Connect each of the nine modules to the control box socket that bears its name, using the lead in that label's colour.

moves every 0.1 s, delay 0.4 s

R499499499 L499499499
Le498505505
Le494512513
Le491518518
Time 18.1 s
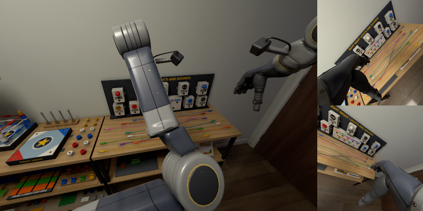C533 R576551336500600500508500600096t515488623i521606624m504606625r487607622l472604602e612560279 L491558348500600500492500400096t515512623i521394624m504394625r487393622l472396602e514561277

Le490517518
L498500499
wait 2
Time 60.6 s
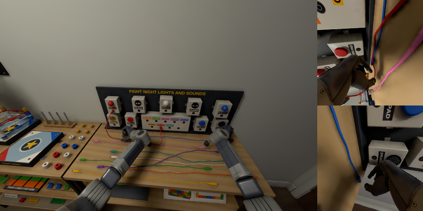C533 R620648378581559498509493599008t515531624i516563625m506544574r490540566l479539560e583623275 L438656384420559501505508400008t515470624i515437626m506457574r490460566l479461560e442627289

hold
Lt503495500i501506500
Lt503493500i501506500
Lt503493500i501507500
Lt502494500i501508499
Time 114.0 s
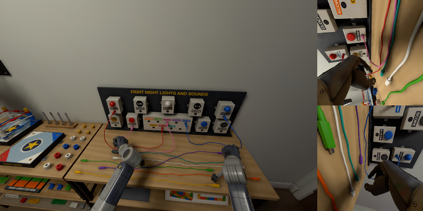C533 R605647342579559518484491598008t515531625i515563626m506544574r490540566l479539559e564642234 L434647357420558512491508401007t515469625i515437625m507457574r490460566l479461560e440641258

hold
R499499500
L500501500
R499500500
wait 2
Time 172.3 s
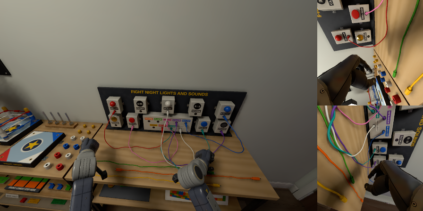C533 R565642327576564496510494599007t515531625i516563625m506544574r490540566l478539560e559643243 L398638343420556519481507402008t516470625i516437625m506456574r490460566l479461560e448643242

R500501499 L501501499
hold
hold
hold
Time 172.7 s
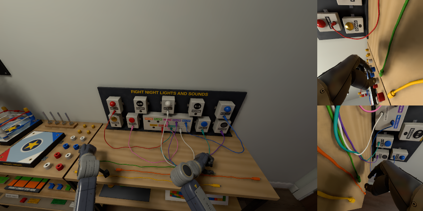C533 R567648327580559488520492598007t515531625i516563625m506544574r490540566l478539560e559642244 L394648344420559511492508401008t516470625i516437625m506456574r490460566l479461560e448643241

hold
R501500499 L501499499
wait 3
R501509500500500501500 L500508500
R502517501 L501517501
R502517501 L501517501
R502512502 L501512500
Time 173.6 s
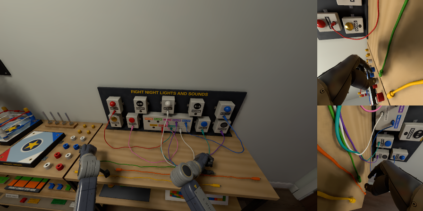C533 R566648327580559489520492598007t515531625i516563625m506544574r490540566l478539560e559642244 L394648344420559511492508401008t516470625i516437625m506456574r490460566l479461560e448643241

R502506505 L500507499
R502502507 L500504499
R501501507 L500502499
R501503505 L500502499
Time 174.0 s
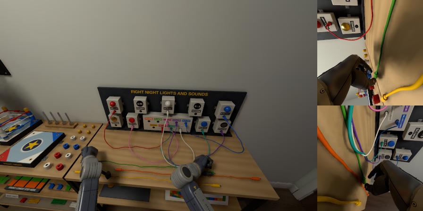C533 R567654328580559488520492598007t515531625i516563625m506544574r490540566l478539560e558643242 L394654344420559511492508401008t516470625i516437625m506456574r490460566l479461560e449643240

R501503503 L500502499
R500503501 L499503499t501500500
L499503499
Rt504501500 Lt503500500
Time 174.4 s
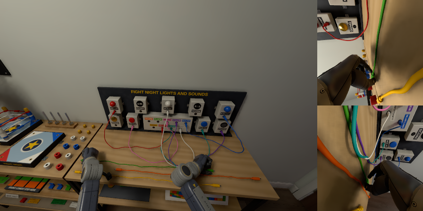C533 R568656331580560488520492598007t515531625i516563625m506544574r490540566l478539560e559642245 L394656344420559511492508401008t514469625i516437625m506456574r490460566l479461560e449643240

hold
Rt503506500i500496500 Lt503495500i500505500
hold
Rt503506500i500495500 Lt502495500i500505500
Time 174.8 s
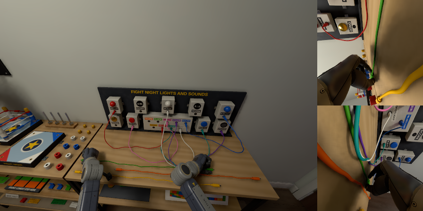C533 R568657332580559488520492598008t512530624i516563625m506544574r490540566l478539560e559642245 L394657345420559511492508401007t512469624i516437625m506456574r490460566l479461560e449643240

Rt503506500i501495500 Lt503494500i501506500
Rt503502500i500497500 Lt503496499i501504499
Rt503507498i501494498m500500499r500500499l501500499 Lt503491497i501509497m500500498r500500498l500500498
Rt504512496i502489496m500500497r500500497l501501497 Lt504486495i503514494m500500497r500500497
Rt504516494i503485494 Lt504485495m500500497r500500497l501500497
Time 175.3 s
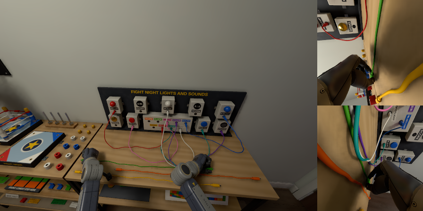C533 R568657332580559488520492598003t512534625i515560626m506544574r490540566l478539560e559642245 L394657345420559511492508401003t512466625i516440626m506456574r490460566l479461560e449643240

Rm500500497r500500497l501500497 L500502499t503485495i502515494m500500497r500500497
Ri503484494m500500497r500500497l501500498 Lm500500497r500500497l501499497
R500502498m500500497r500500497l500500498 Li503515495m500500497r500500497
Rt502514496m500500497r500500497l500500498
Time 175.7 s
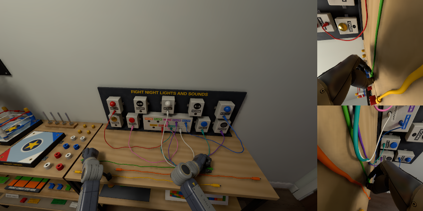C533 R568657332580559489520492598000t513536624i516559626m507544572r490540564l479539558e559642245 L394656345420559512492508401000t513464624i516442626m506456572r490460564l479461558e449643240

Lm500500497r500499497l500500498
R499498498499498500500m500500497r500501497l500501498 L502498499499502500500
R497490498499495500500 L504491498499505500500m500500497r500499498l500500498
R493483501499491500500t502512496i501486495m500500497r500501498l500501498 L507481499499509501500
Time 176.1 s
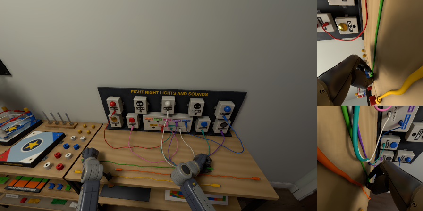C533 R568656332580559489520491598000t513537624i516559626m507544569r490540561l479540555e559642245 L394657345420559512492508401000t513464624i516442626m506456568r490460560l479460554e449643240

R488481506499488500500t502508498i501490497m500500497r500501498 L512474502499512501500t503490497i500511496m500499498r499499498l500499499
R482482510499485500500t502506498i501492497m500501498l500501499e504499504 L518471506498514502500t503494499i500508498r499499499
R478483514500483500500m500501500r499501500l500501500 L523470509498516502500r499499500l500499500
R477484516500482499500t501507498m500500501l500500501 L526470511498517502500t502493498m500500501
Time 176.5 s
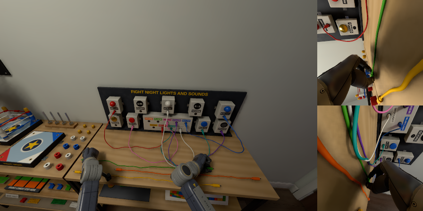C533 R567654331580559492515492599000t513536624i517559626m507544566r490541558l478541552e559642243 L395654344420559515487507401000t513464624i517442626m506456565r491459558l479460552e449643238

R475485515500481499500t501508498i501493498 L526471512498517502500i501507497
R474486512499481500500 L527473512498517502500
R474486508499482500500m500500501 L527475511498517502500
R471487506500482500500t501509497i501491497 L529477511498517503500
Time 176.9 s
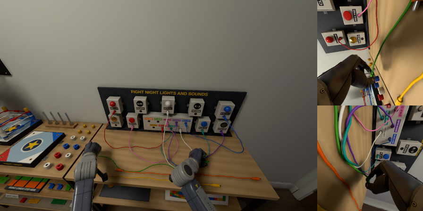C533 R560647337580559508495494600001t514535625i516558625m507545563r490542557l478542551e560642245 L402643348423557529468504405002t514465625i516442626m506455563r490458557l478459552e449643241

R467488505500482500500t501508498i501492498m500501500 L532479511499516503500
R465488503499482499500 L536481511498516502500
R463488502499481499500t501507498 L537482511498517502500
R462489503500481500500m500499501 L538483511498517502500
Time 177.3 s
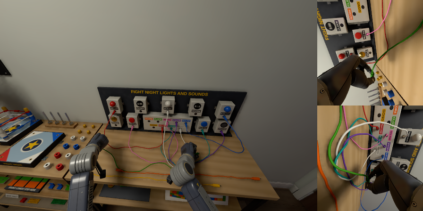C533 R547640344575558532464495593001t514535625i516559626m507544565r489542557l478541552e560642247 L416630354432556548442499419002t514465624i517442626m506455565r490458557l478459552e446643250

R461489502500482500500 L539483511498517502500
R461489502499482500500e504494521 L540483512498517502500
R461490502499482500500e504492523 L539485513498517502500
R463491503499482500500t501509498i501492497 L538485514498517502500t500492498r500500501l500500501
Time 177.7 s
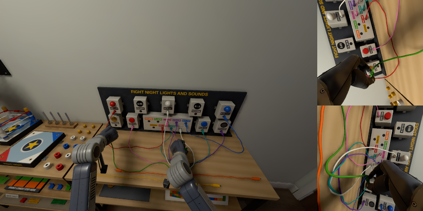C533 R530635346564558551440497580002t513535625i516558626m507545564r489542557l478541552e561641252 L432622360444555562424495436002t514465624i517442625m506455565r490458557l478459552e443641259

R463491503500482500500t501508498m500500499 L537485514498517502500
R467491504500482500500t501509497i501491497 L533487515498517502500t501491497i501509497
R471493505499481500500t501511497i501490497m500501499 L530489518499517502500t501489497i501510497m500500499r500499499l501500499
R480495512499482500500t502512496i502488496m500501499r500501499l501500499 L523492522499516501500t502491497i501509497
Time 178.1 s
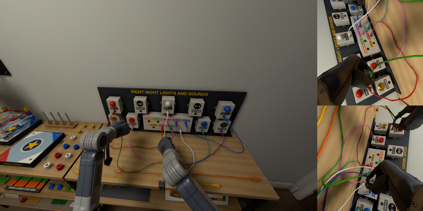C533 R515631348550558564422498563001t513535625i516558626m507544565r489542557l478541552e562639259 L448616365457555572411491455002t514465624i517442625m506455565r490458557l478459552e442639268

R492498522499483500500t502514496i502487495m500501499 L514496526498516501500t501490497i501510497
R499500531500485500500t502515495i503485494l500501499 L506498525498514502500t502488497i502512496m500500499r500500499l500499499
R503501537500488500500m500500499 L503499521499511501500t502487496i502513495
R503502539500491500500t502516495 L502499517500508501500t502488496i501511496
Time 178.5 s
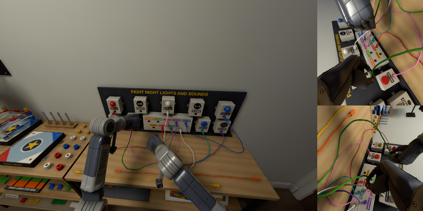C533 R499628351531559575408499539001t513535624i516558626m507544564r489542557l478541552e563635267 L463611373475556579403486479001t513465624i516442625m506455564r490458558l478459553e441633281

R503503539500493500500 L502499514500506501500t502493498i501507498
R503504538500495500500r500500499 L502500511500505500500m500500501l500501501
R504505538500496501500 L502500510500503500500i501507498r500500501
R503505534 L501499508500502500500
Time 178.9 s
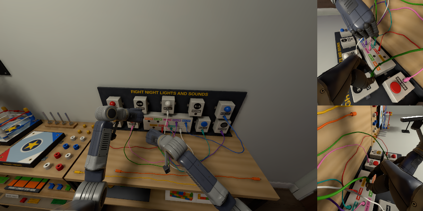C533 R496628364515559579402500518001t513535624i517557625m507545563r490543556l478542551e567629275 L468610384490558581401484500001t513465624i516443625m507455563r490457557l478458551e439625291

R503503526500499500500 L501500505
R502502515 L500500503
R501500505t504513496i501488496
Rt503509498i500492498
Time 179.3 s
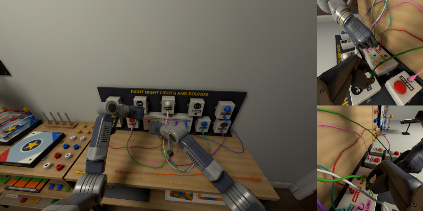C533 R497630381508560580400500510001t512536624i517558625m507545563r490543556l478542551e569620285 L469610390496558581402483507002t513465624i516442626m507455564r490458557l478459552e438621295

Rt503507498i500493498m500500501r500500501 L501499498
Rt502507498l501499501
Rm500499502r500500501
Rt501508498r500500501l501499501
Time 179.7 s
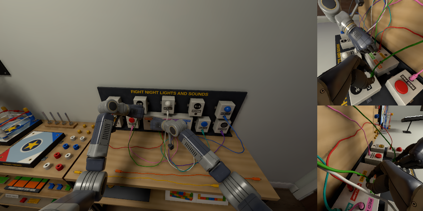C533 R498631389507560580400500509001t513536625i517558626m507545563r490543556l478542551e568616289 L469610392497559581402483508002t513465624i516442626m507455564r490458557l478459552e438620296

hold
hold
hold
hold
